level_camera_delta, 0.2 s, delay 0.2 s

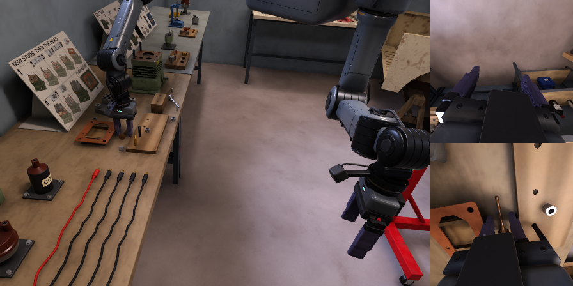R -300 658 993, 0 100 2, 100 0 -5, 35. L 324 480 409, -11 99 -6, -26 -9 -96, 94. Base. Camera 673, 5 57 82, 100 -8 0

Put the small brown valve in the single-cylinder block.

R499496491518501499500 L500500499 B500500500
